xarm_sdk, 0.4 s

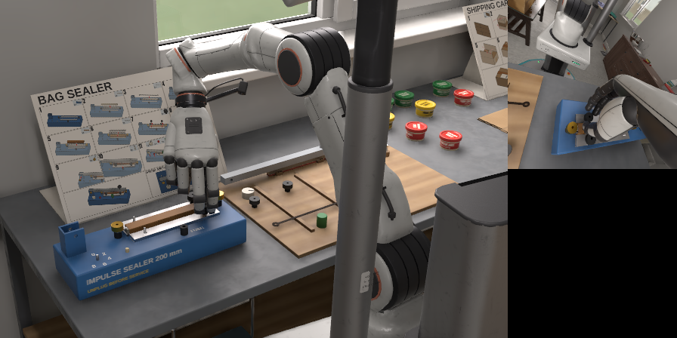R 530 136 102, 0 0 -100, -94 34 0, 25, tips 21 43 177, 34 90 178, 9 90 178, -14 58 90, -30 55 82. Base. Camera -729 631 887, 80 -39 -47, -43 -90 1
arm.set_servo_cartesian([529.6, 136.1, 102.5, 179.8, 0.1, -109.9])
arm.set_gripper_position(157)
arm.move_thumb(21.1, 43.3, 176.9)
arm.move_index(34.2, 90.1, 178.0)
arm.move_middle(8.5, 89.5, 178.2)
arm.move_ring(-14.0, 58.4, 90.5)
arm.move_little(-30.3, 55.5, 82.2)
base.move(0.0, 0.0, 0.0)

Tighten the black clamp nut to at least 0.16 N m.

arm.set_servo_cartesian([530.0, 138.1, 103.5, 180.0, -0.1, -66.6])
arm.set_gripper_position(155)
arm.move_thumb(20.8, 43.0, 176.9)
arm.move_index(34.2, 90.0, 178.0)
arm.move_middle(8.5, 89.4, 178.2)
arm.move_ring(-14.1, 57.6, 93.5)
arm.move_little(-30.2, 55.5, 84.3)
base.move(0.1, 0.0, 0.0)
